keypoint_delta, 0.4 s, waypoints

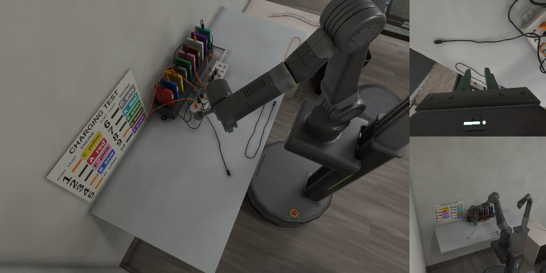R 91 846 481, 21 97 8, -34 0 94, 32. Base. Camera 991, 0 89 46, 100 0 0

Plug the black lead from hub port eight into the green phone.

R415575400607435499631435504 B500500500
